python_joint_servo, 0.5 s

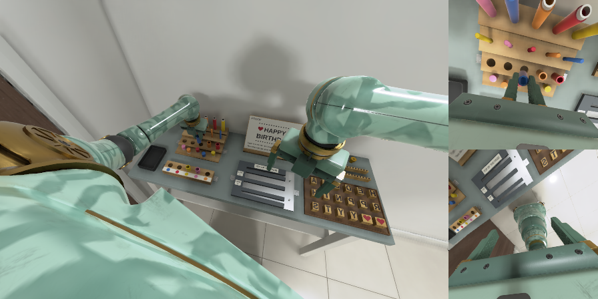R joints 100 9 -97 106 126 -99 126, 348 25 1130, 0 0 -100, 0 -100 0, 110. L joints 22 42 -16 75 68 -94 -129, 465 469 888, 17 7 -98, 35 -94 0, 20. Torso joints 458. Base. Camera 93 44 1488, 50 36 -79, 59 -81 0
right.servo_j([1.745, 0.157, -1.699, 1.843, 2.192, -1.723, 2.198])
right.gripper.move(0.110)
left.servo_j([0.388, 0.734, -0.286, 1.317, 1.193, -1.637, -2.247])
left.gripper.move(0.020)
torso.move(0.458)
base.move(0.000, 0.000, 0.000)

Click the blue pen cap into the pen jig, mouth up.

left.servo_j([-0.079, 0.932, -0.063, 1.709, 1.291, -1.585, -2.139])
left.gripper.move(0.000)
